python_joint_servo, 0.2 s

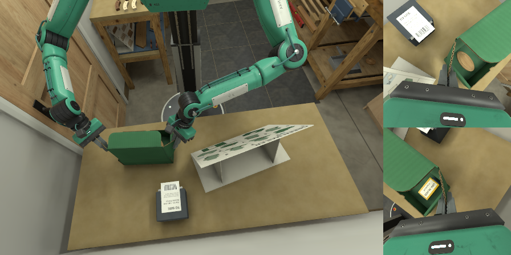R joints 25 48 -36 93 65 -60 -27, 615 -314 149, 33 38 -87, 76 -65 0, 2. L joints 54 22 -84 91 43 -55 27, 607 -27 149, 35 -36 -86, -73 -69 0, 2. Torso joints 924. Base. Camera 907 90 876, -46 -6 -89, -1 100 -6
right.servo_j([0.428, 0.833, -0.636, 1.622, 1.131, -1.055, -0.472])
right.gripper.move(0.002)
left.servo_j([0.950, 0.392, -1.458, 1.588, 0.756, -0.966, 0.471])
left.gripper.move(0.002)
torso.move(0.924)
base.move(0.000, 0.000, 0.000)

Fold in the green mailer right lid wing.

right.servo_j([0.329, 0.792, -0.587, 1.761, 0.798, -1.069, 0.057])
right.gripper.move(0.000)
left.servo_j([0.868, 0.299, -1.401, 1.612, 0.485, -1.192, 0.915])
left.gripper.move(0.000)
